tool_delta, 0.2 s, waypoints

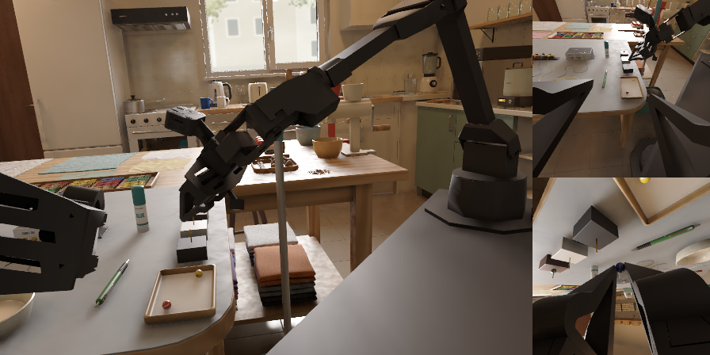R -140 195 581, -65 70 28, -33 7 -94, 11. L -171 90 272, -3 34 94, 98 21 -4, 66. Camera 288, -1 24 97, 100 6 0

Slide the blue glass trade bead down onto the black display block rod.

R502481511499495493497 L500500500
